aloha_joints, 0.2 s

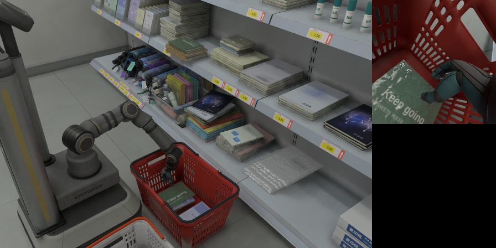R joints -13 80 -38 84 -100 -57 26, 452 -78 111, 0 -31 -95, 0 95 -31, 45, tips 13 11 105, 18 68 105, 4 69 105. Torso joints 9. Base. Camera -286 -1175 1378, 51 65 -56, 79 -61 0
[-0.226, 1.396, -0.659, 1.472, -1.743, -0.999, 0.446, 0.56, 0.013, 0.011, 0.105, 0.018, 0.068, 0.105, 0.004, 0.069, 0.105, 0.009, 0.000, 0.000, 0.000]

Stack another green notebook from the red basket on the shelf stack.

[-0.222, 1.491, -0.634, 1.394, -1.718, -0.926, 0.454, 0.57, 0.013, 0.010, 0.105, 0.018, 0.069, 0.105, 0.004, 0.069, 0.105, 0.009, 0.000, 0.000, 0.000]
